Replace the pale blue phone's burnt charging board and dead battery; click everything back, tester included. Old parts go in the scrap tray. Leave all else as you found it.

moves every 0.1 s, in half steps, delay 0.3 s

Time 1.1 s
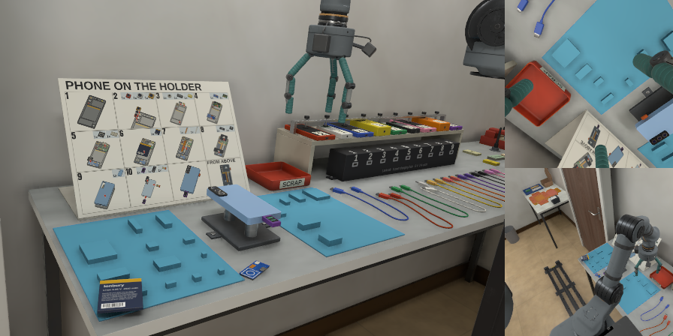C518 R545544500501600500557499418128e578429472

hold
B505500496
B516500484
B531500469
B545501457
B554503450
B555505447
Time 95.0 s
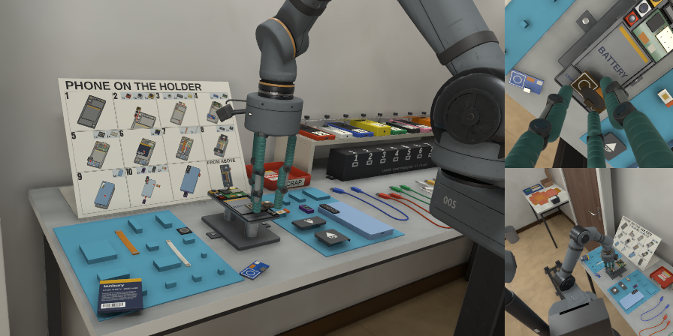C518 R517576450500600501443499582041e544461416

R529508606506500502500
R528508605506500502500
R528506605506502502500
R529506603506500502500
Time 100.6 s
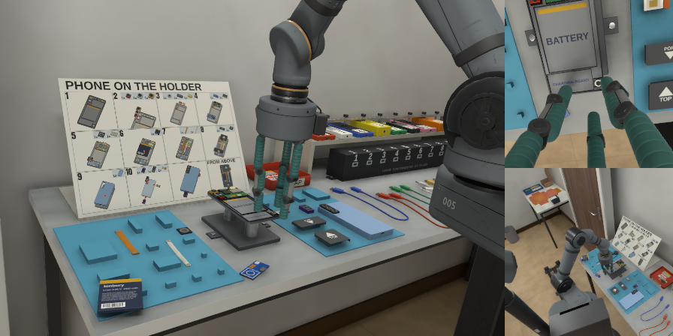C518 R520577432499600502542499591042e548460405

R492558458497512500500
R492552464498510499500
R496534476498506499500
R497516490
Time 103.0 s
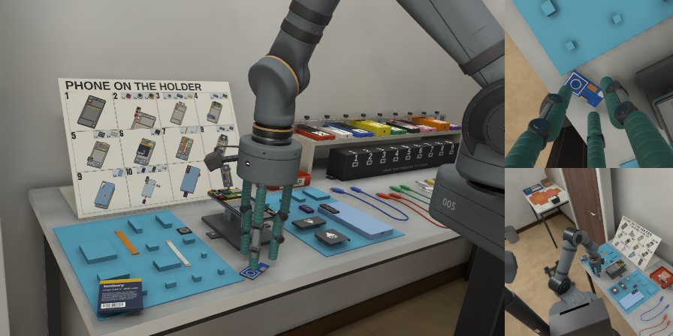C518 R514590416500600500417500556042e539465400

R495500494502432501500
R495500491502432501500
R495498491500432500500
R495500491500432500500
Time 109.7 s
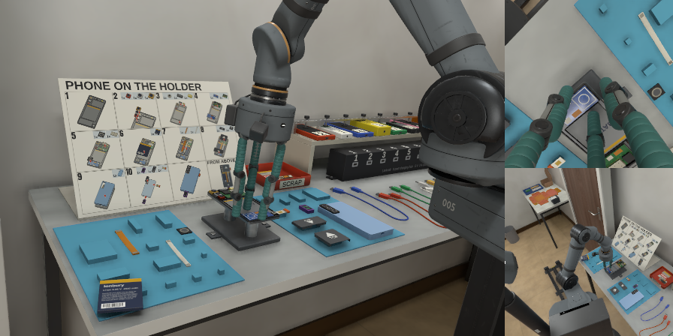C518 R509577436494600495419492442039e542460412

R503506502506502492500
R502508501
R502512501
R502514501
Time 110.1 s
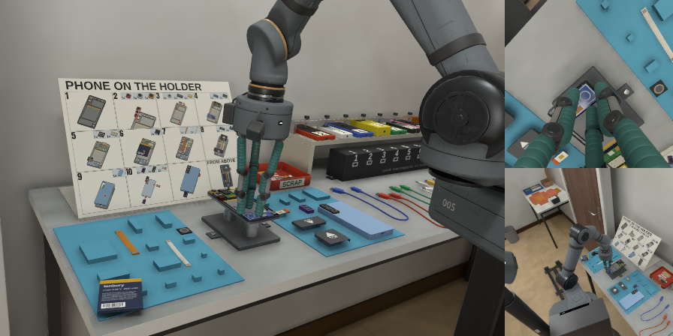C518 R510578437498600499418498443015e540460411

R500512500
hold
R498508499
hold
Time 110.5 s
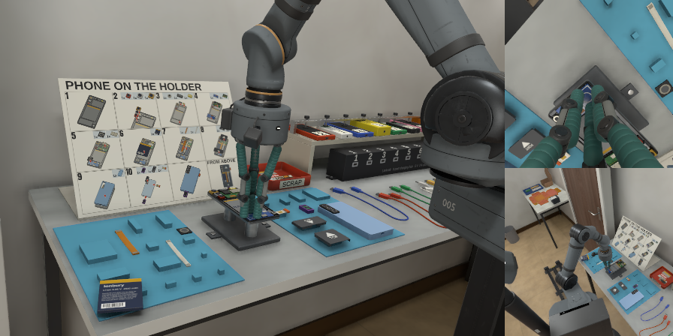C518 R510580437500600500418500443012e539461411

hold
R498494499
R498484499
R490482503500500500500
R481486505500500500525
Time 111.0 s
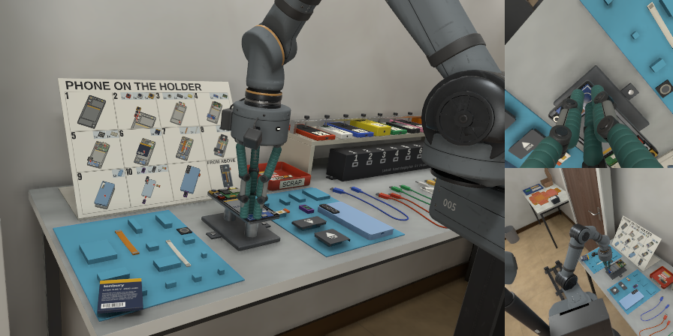C518 R510579437500600500418500443013e539461411

R457496510
R439504511
R444508510
R457510510
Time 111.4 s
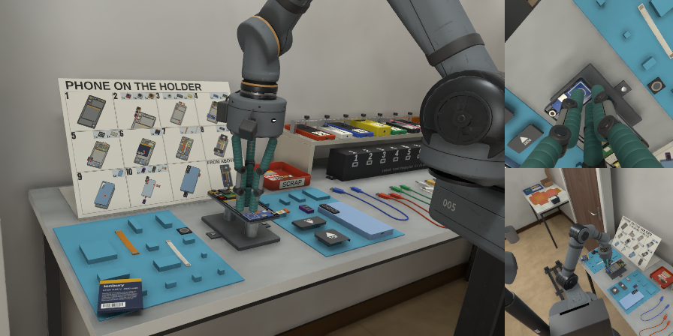C518 R505576438500600500418500443018e537461411

R454522510
R440536512
R427548517
R422552516
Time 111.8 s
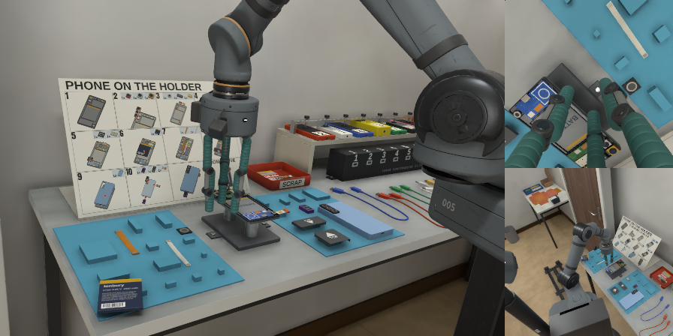C518 R494579440500600500418500443038e529467414

R440540512
R464524508
R484510505
hold
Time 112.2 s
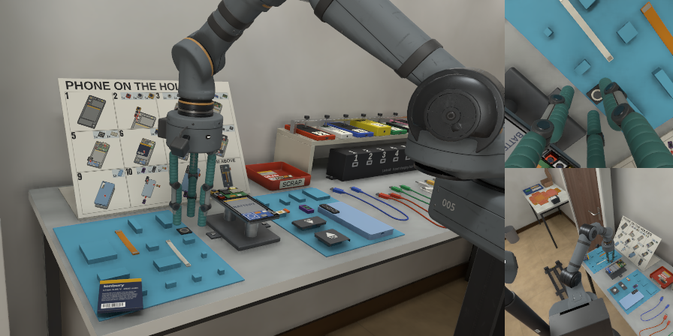C518 R478590443501600500418501443038e517479419

hold
hold
R500508500500502500500
R499516502e500514497
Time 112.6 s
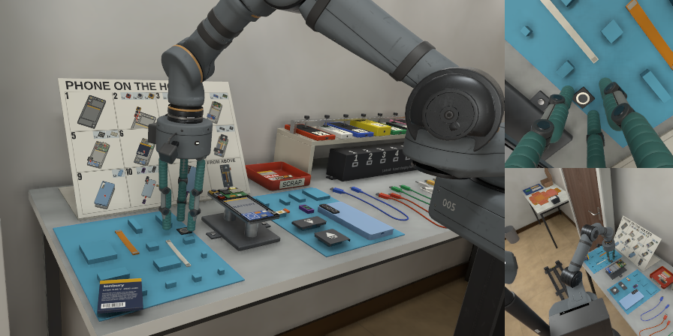C518 R476591443500600500418500443038e516480420

R499518502500502500500
R500514500
R500508500
hold
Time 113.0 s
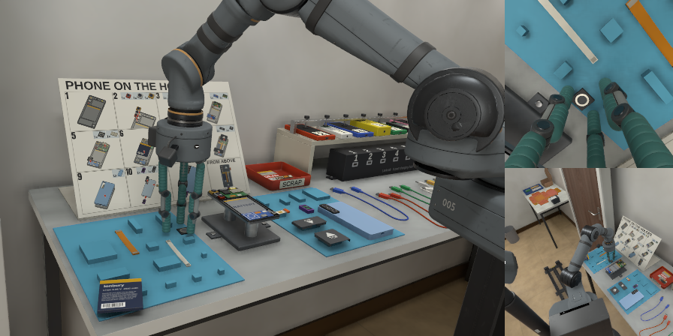C518 R476594444500600500417500444038e516483420

R500502500500500500489
hold
hold
hold
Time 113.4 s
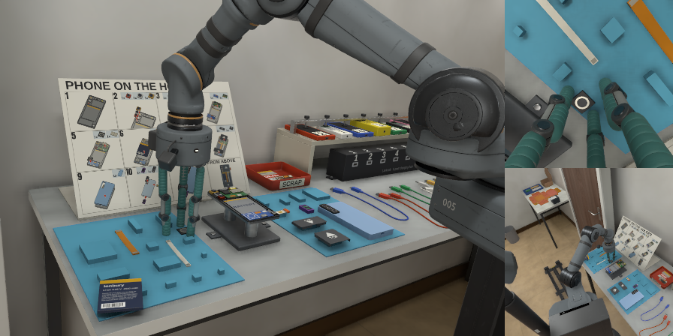C518 R476594444500600500417500444038e515483420

hold
R500500500
hold
hold
R503490500
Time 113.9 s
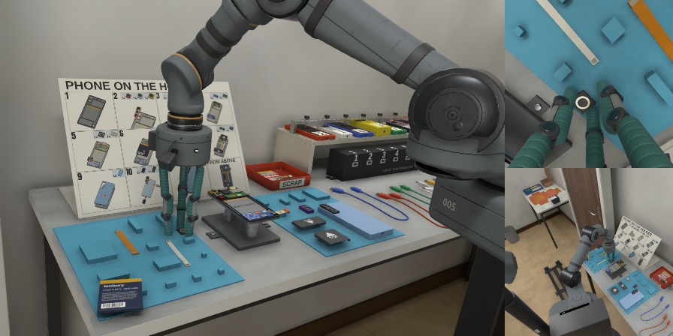C518 R476594444500600500417500444029e515483420

R510480497
R530466490
R554456486
R569446483
R576444480500498500500
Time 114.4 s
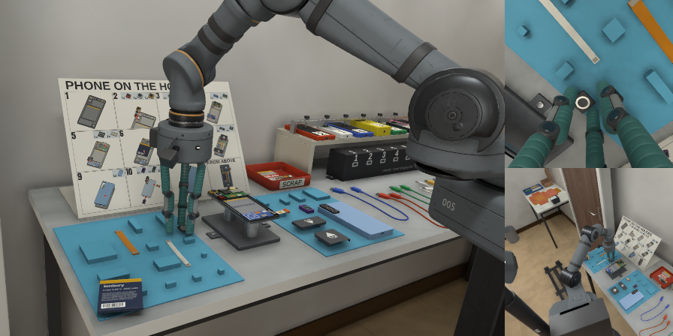C518 R479590443500600500417500444029e518479419

R566456483
R555470484
R554484486
R557492486
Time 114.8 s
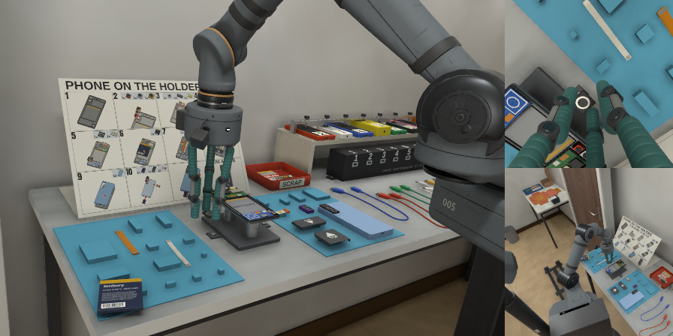C518 R494579439498600501418499443029e531466413

R550496488
R537498491
R519500495
hold
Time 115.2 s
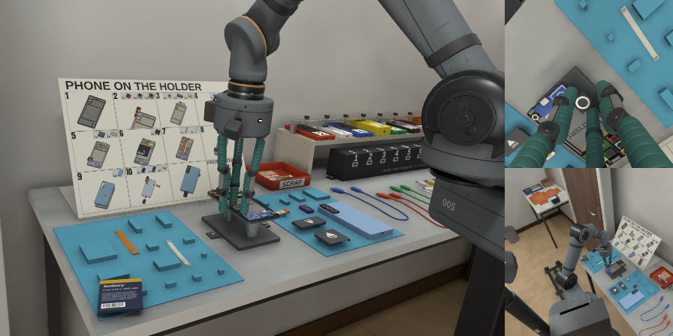C518 R505577436499600500418499443029e539461409

hold
hold
R500506503
R500514503500500497491
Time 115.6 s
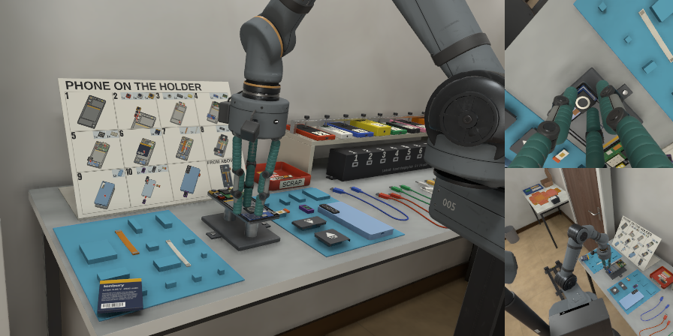C518 R508577435499600500418500443029e540460409

R502518501
R500516500
R502516501
R500522503
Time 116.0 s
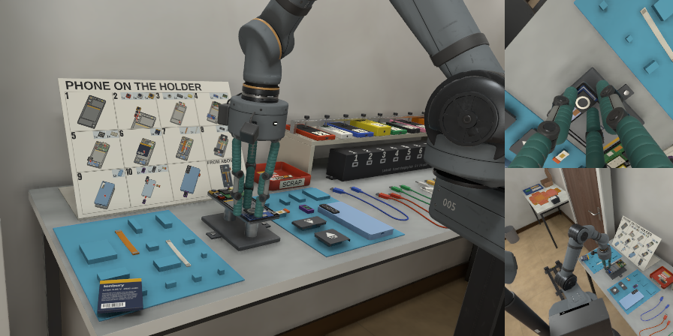C518 R509579436501600500418501443029e538462410

R500530503
R500534503
R500536503
R500534503
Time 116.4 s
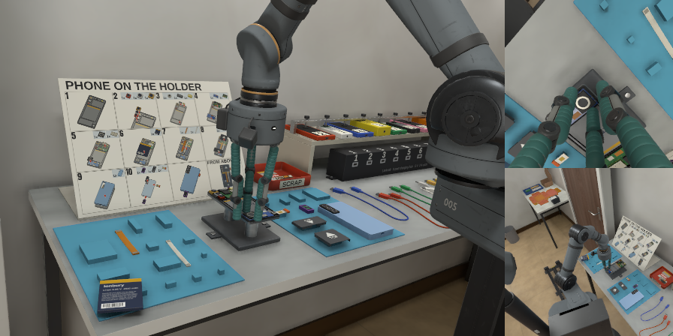C518 R508579436501600501418501443028e538462410

R495504504500500500510
hold
hold
R504504498499500502492
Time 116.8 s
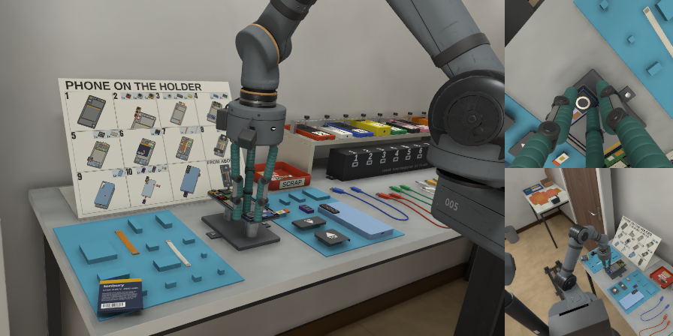C518 R508579436502600501417502444030e538462410

R501502498
hold
hold
R501502498500500500497
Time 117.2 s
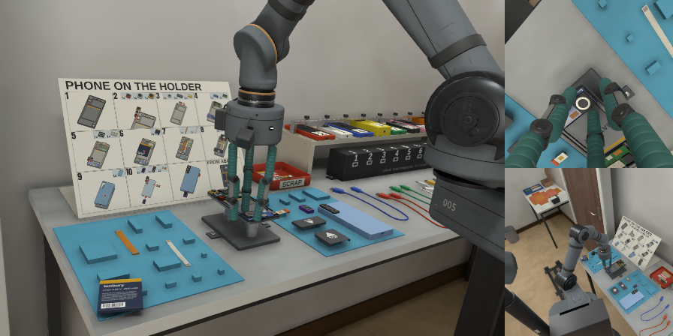C518 R508580436501600500417501444033e538462410

R500498500
R501492498500502500500
R501490498500506503500
R503490500500510503500
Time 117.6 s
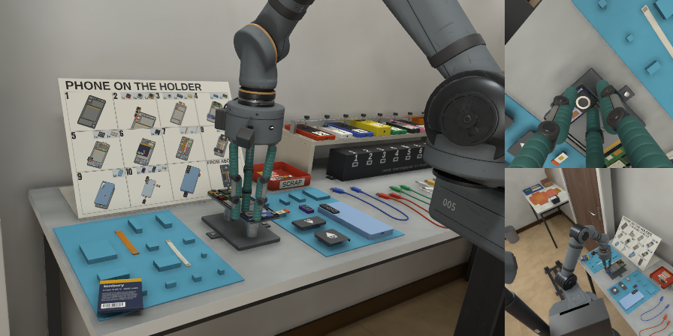C518 R508579436501600500417501444029e538462410

hold
R500498500
hold
hold
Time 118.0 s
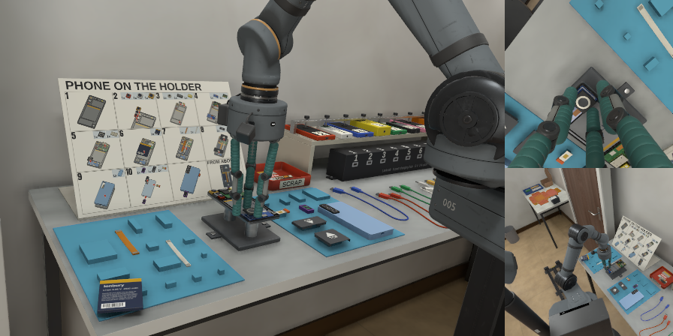C518 R508577436500600501415500448029e539461409

R500506500499500502500
R502510501
R502510501
R500508500
R500506500
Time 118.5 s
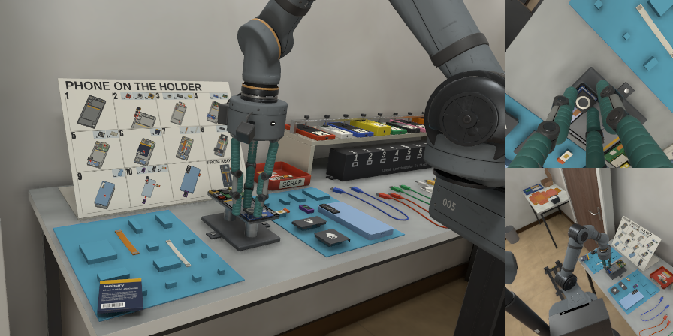C518 R508578436500600500415500448029e539461410

R502502501500502500506
R502502501
hold
hold
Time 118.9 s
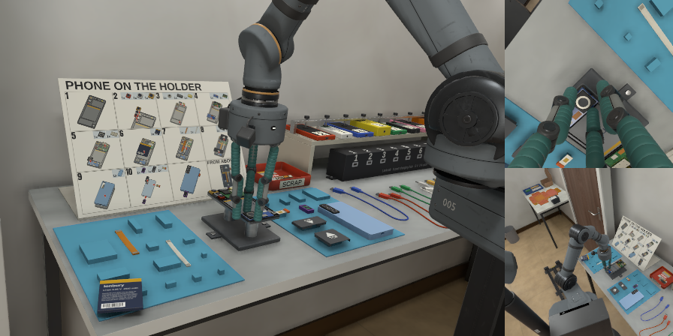C518 R508579436500600500414500448029e539462410

R500500500
R500492500
R500484500500498500465
R504488501500496500500
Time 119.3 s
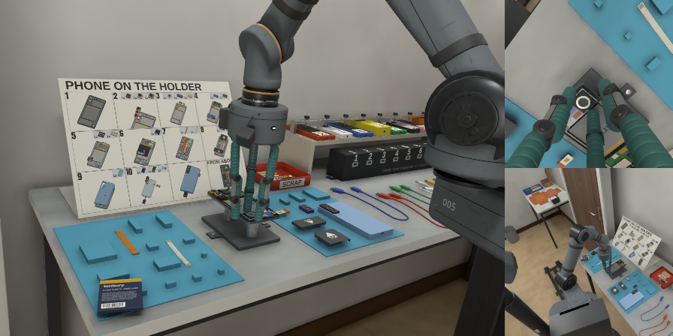C518 R509579436500600500414500449035e539462410

R509498505500492500500
R511502506500492500500
R508504506500492500500
R505508504
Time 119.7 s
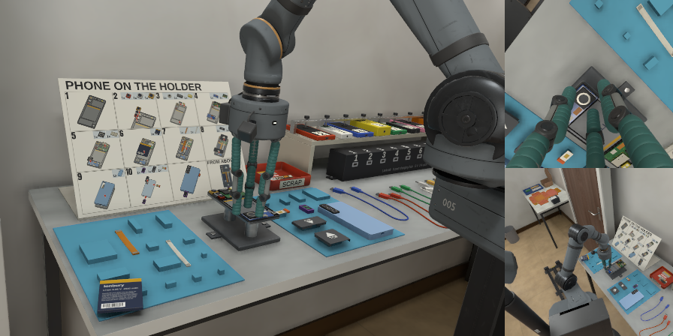C518 R510577436499600500416500446021e540460410

R502514501
R500520500
R498522499
R498530499
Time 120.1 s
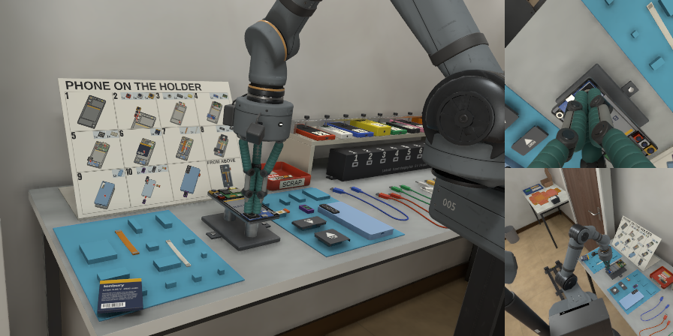C518 R511579437499600500418499443002e540461411

R498536499
R498538499
R498536499
R498524499
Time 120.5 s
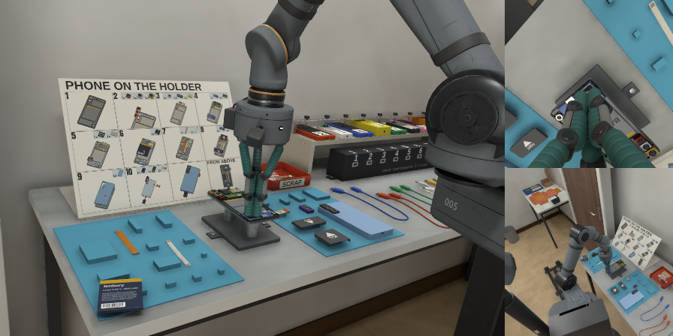C518 R511579437499600500418499443002e539461411

R498508499498500499500
R500494500
R500480500
R501480498
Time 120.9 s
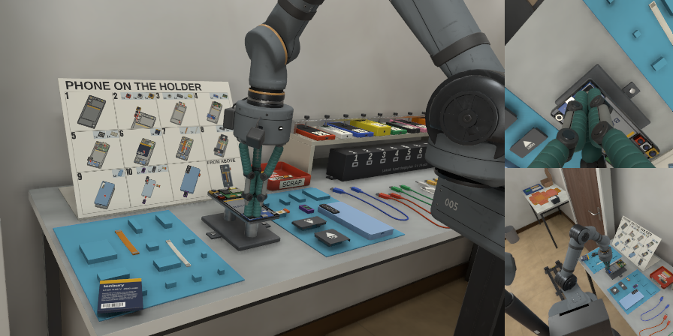C518 R511579437500600500418500443002e540461411

hold
hold
hold
R500508500
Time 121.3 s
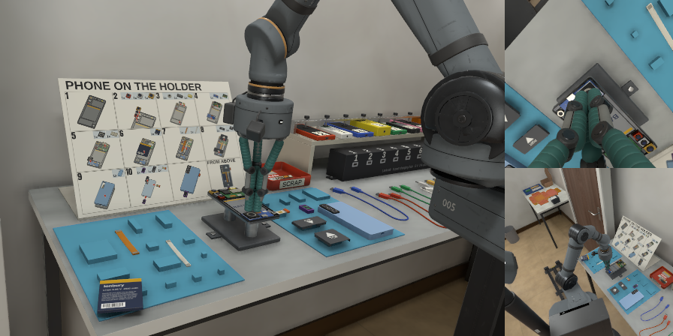C518 R511576437500600500418500443002e541460410

R500516500
R499520502
R500520500
R500520500
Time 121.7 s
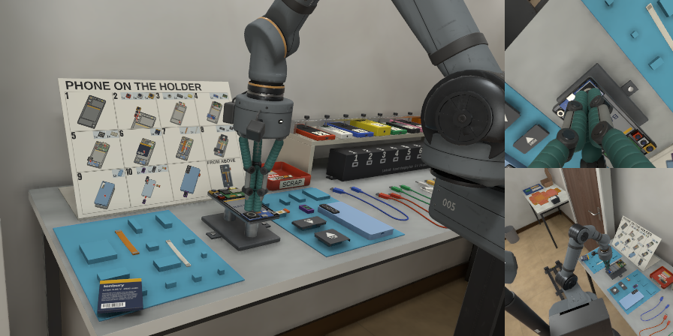C518 R511578437500600500418500443002e540461411

R500528500
R500536500
R500542500
hold
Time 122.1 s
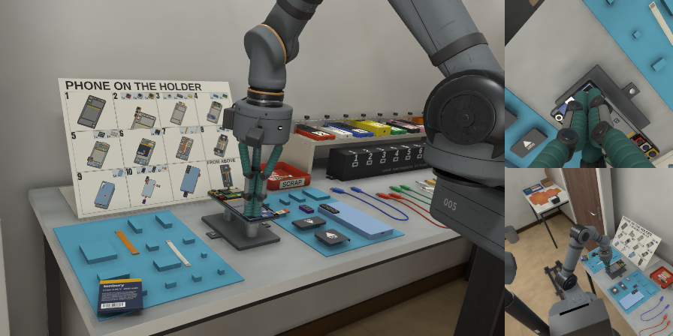C518 R511579437499600500418499443002e539461411

hold
R500534500
R500524500
R500510500
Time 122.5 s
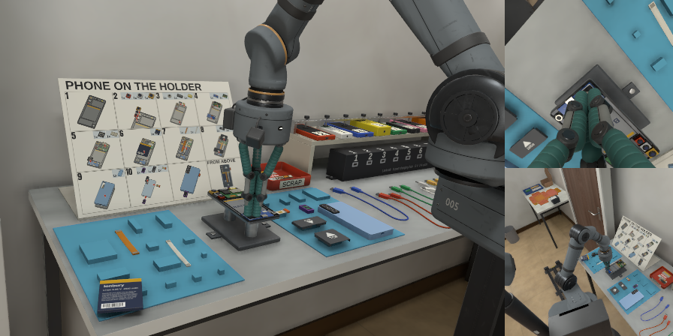C518 R511579437499600500418499443002e539462412

R500494500500500500530
R500484500
R501478498
R500486500
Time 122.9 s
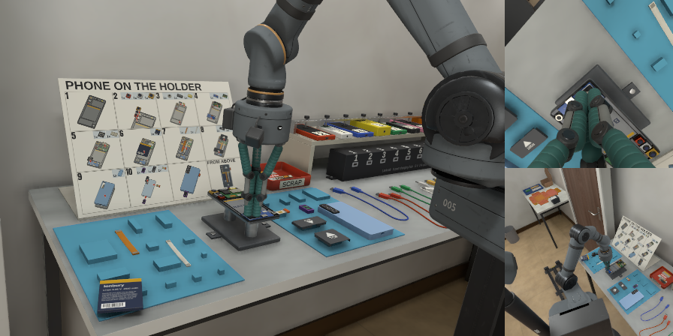C518 R510579437500600500418500443002e540461411

hold
hold
hold
hold
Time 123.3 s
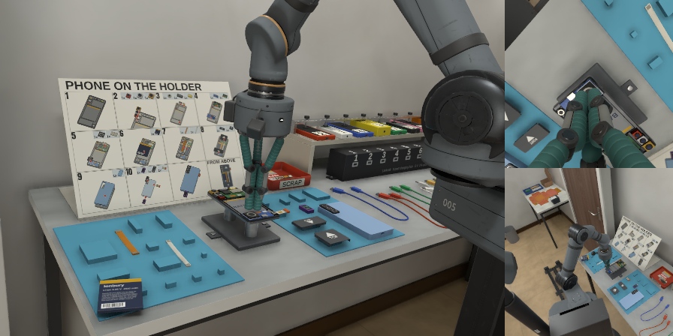C518 R511576437499600500418500443004e541459410

hold
hold
hold
R492506494
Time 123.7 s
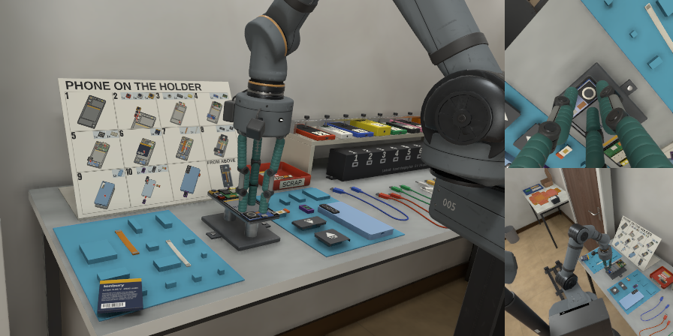C518 R510576437499600500418500443036e541459410

R486512489
R488516493
R494516498500500500503
R498510499
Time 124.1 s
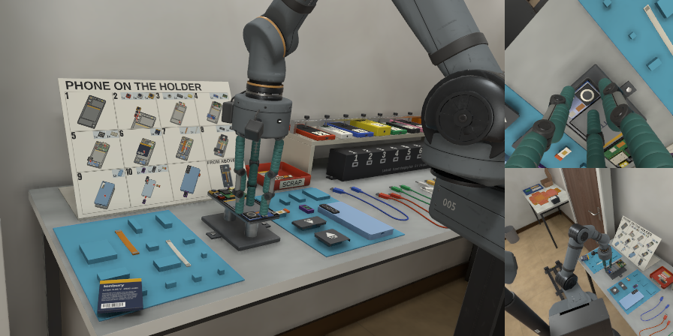C518 R509578436500600500418500443036e540460410

hold
hold
R500500500500500500488
hold
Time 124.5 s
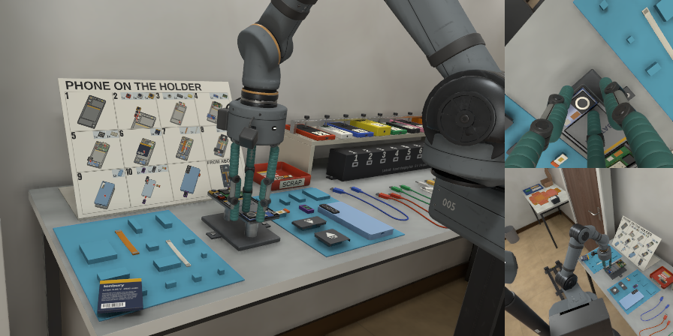C518 R508579436500600500418500443039e538462410

hold
hold
hold
hold
hold
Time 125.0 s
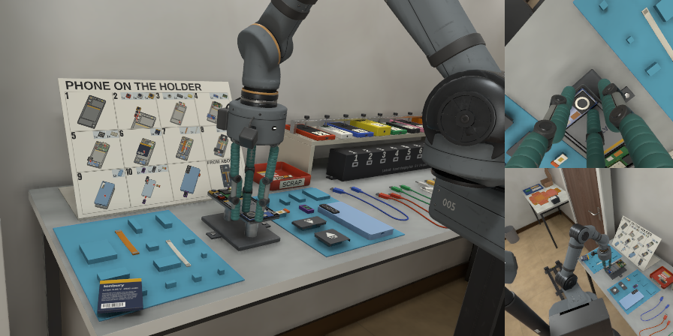C518 R509579435500600500418500443030e538461410

R498500503
R500498500
R500498500
hold
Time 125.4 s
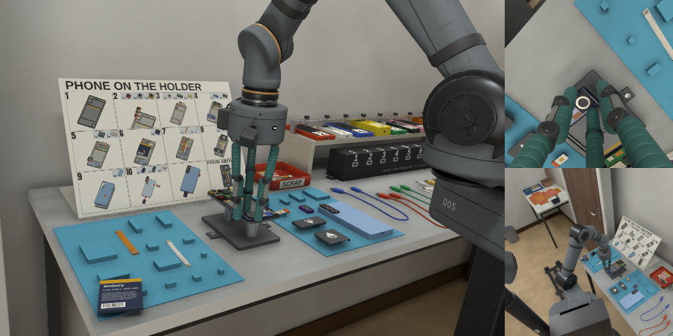C518 R508579436500600500418500443029e538461410

hold
R500498500
R500496500
hold
hold
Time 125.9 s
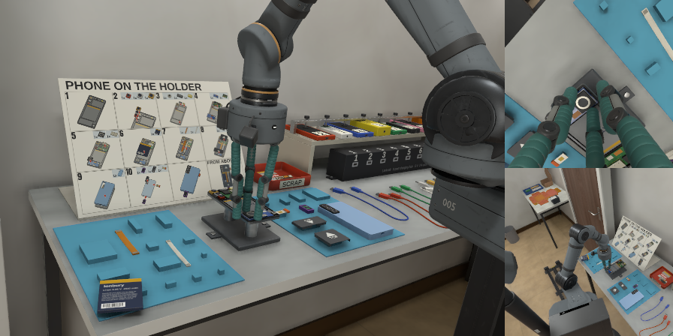C518 R508579436500600500418500443029e539461410

R500500500
hold
R500498500
R500488500500498500500
R501478498500496500500
R501474498500496500500
